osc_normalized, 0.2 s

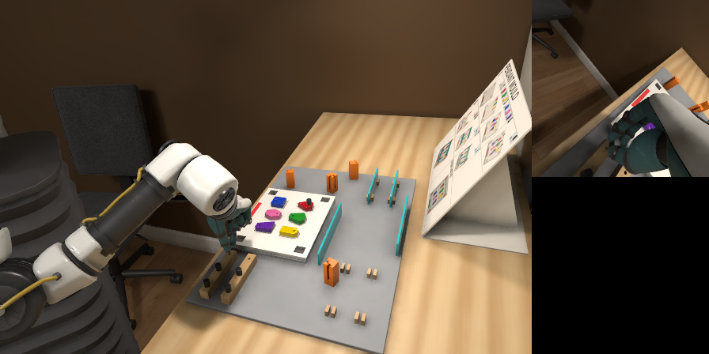R 393 -231 58, 0 0 -100, 50 87 0, 2, tips 15 39 125, 24 55 126, 6 56 125, -9 40 61, -21 39 55. Base. Camera 222 -856 559, 35 80 -49, 89 -45 -10

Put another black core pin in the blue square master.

[0.061, 0.041, 0.140, 0.000, 0.000, 0.000, 1.00, 0.000, 0.000, 0.000, 0.000, 0.000, 0.000, 0.000, 0.000, 0.000, 0.000, 0.000, -0.010, 0.000, 0.000, 0.000, 0.000, 0.000, 0.000]
